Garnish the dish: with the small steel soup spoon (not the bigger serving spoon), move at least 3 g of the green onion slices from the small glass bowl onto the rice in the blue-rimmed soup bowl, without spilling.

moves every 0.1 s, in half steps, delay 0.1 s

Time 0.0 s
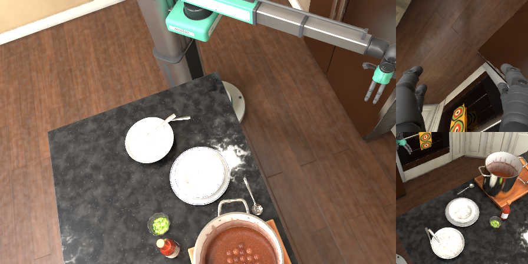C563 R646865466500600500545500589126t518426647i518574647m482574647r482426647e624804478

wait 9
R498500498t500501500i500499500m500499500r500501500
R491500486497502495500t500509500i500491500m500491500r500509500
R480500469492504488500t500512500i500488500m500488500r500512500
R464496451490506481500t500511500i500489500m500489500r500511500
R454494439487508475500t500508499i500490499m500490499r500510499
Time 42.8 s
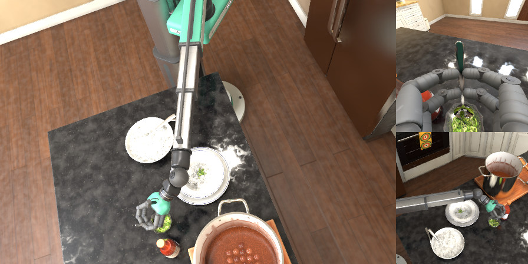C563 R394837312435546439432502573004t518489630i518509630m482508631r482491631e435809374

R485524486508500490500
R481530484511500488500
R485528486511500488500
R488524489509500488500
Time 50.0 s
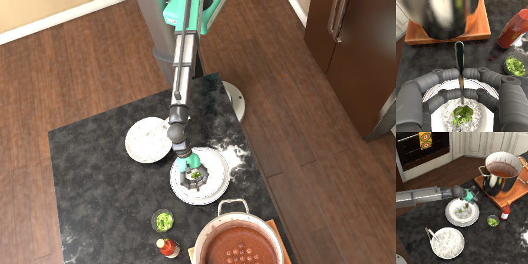C563 R447837351521576438404503471004t518489630i518509630m482508631r482491631e436790412

R502454527470484489500
R498452528472488488500
R496450526474490488500
R493458521477494491500
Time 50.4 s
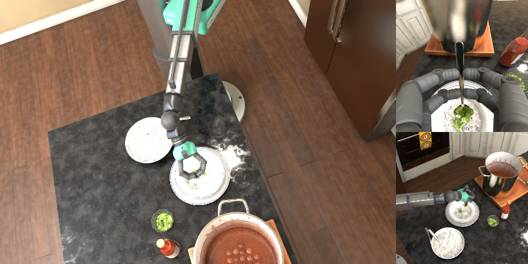C563 R447827357534558427409503459004t518489630i518509630m482508631r482491631e430791425

R495470515483498494500
R498484508491500496500
R500494502
hold
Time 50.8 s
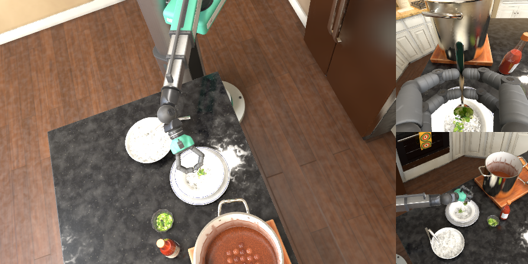C563 R447821359538549422409502458004t518489630i518509630m482508631r482491631e427790432

hold
hold
hold
R500504500e500506500
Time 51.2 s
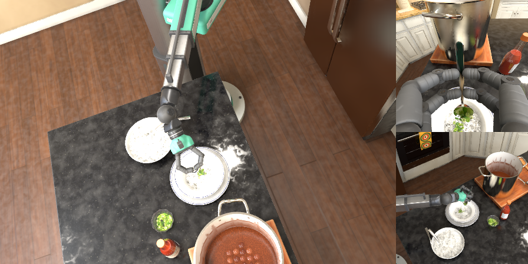C563 R447821359538549422409502458004t518489630i518509630m482508631r482491631e426790432

R500516500e500518500
R500534500e500532500
R500548500e500542498
R500556500e501544496
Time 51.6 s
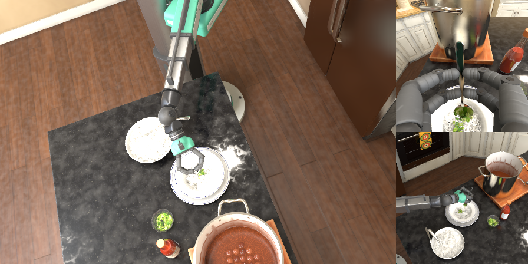C563 R446826359538549422409502458004t518489630i518509630m482508631r482491631e427794432

R500556500e501544496
R500550500i500495497e500544498
R500546500e500542500
R500536500e497542503
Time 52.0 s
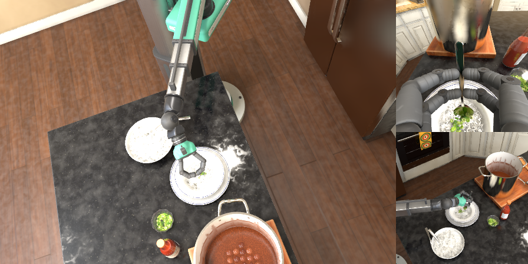C563 R446837359538550422409502458004t518489630i518509630m482508631r482491631e427804432

R500522500e497528503
hold
hold
hold
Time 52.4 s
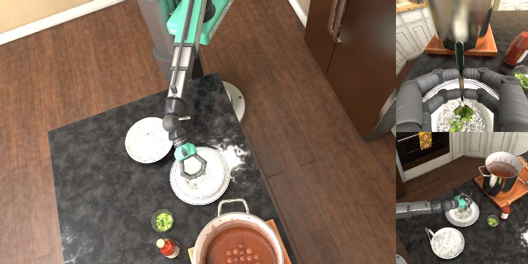C563 R447841359538549422410502457004t518489630i518509630m482508631r482491631e426810432

hold
R497490505494500499500
R495478511489500495500
R492464519481500492500
R489454520477500491500
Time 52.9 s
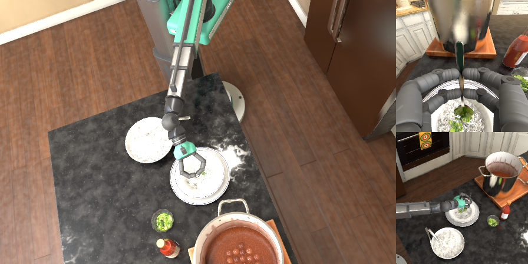C563 R446838360539545420410502457004t518489630i518509630m482508631r482491631e426810434

R489448524475500491500
R491446525474500488500
R488442526474500488500
R488442526474500488500
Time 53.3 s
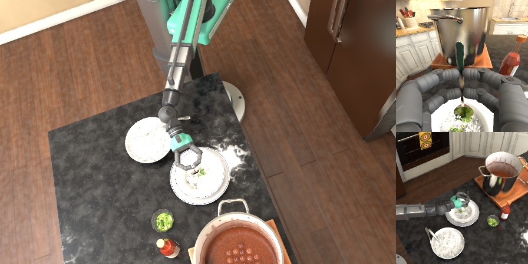C563 R444827365541527413410501457004t518489630i518509630m482508631r482491631e423810443

R488442526474500488500
R491440525472500488500
R491440525472500490500
R489440524472500488500
